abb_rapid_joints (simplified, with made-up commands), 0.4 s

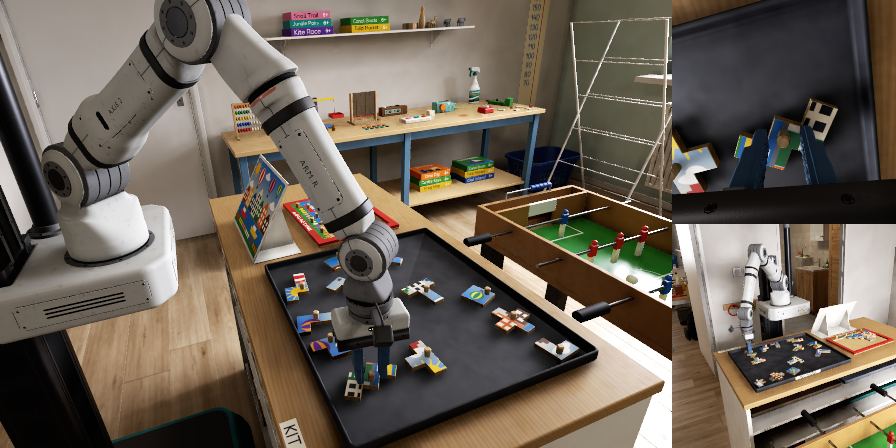R joints 46 50 99 0 31 53, 447 -395 30, 0 0 -100, -99 15 0, 28. Torso joints 552. Base. Camera 235 -860 536, 30 85 -42, 93 -36 -5
MoveAbsJ [45.6,49.8,99.3,-0.4,30.8,53.2], v10, fine, tool0;
g_MoveTo 28.2;
Set_torso [552.3];
Set_base [0.0,0.0,0.0];

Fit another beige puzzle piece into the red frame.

MoveAbsJ [45.6,49.7,99.4,-0.4,30.7,53.1], v10, fine, tool0;
g_MoveTo 0.2;
